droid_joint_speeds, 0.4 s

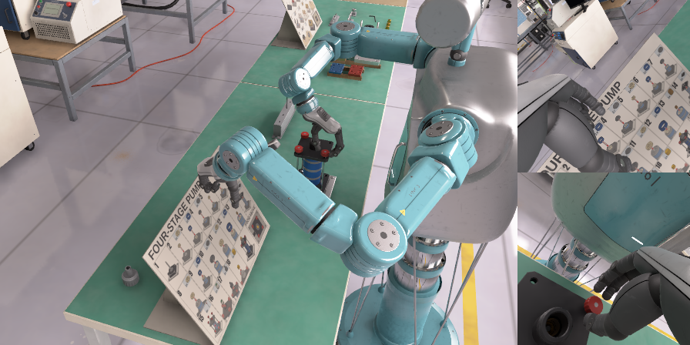R joints 95 15 -97 91 126 -85 -96, 341 -18 998, 0 1 -100, -98 21 1, 30, tips 16 25 124, 24 70 125, 7 70 125. L joints 64 70 -37 96 88 -76 2, 506 386 1108, -5 -13 -99, -94 34 0, 44, tips 15 -6 124, 15 -87 125, 6 -44 74. Torso joints 337. Base. Camera 191 1106 1783, 24 -75 -62, -95 -30 0

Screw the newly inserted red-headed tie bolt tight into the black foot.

[0.05, -0.45, -0.16, -0.26, -0.17, -0.60, -1.13, 0.69, 0.000, 0.000, 0.000, 0.000, 0.000, 0.000, 0.000, 0.000, 0.000, 0.00, -0.01, 0.00, 0.00, -0.01, 0.00, 0.01, 0.54, 0.000, 0.000, 0.000, 0.000, 0.000, 0.000, 0.000, 0.000, 0.000, 0.002, 0.000, 0.000, 0.000]
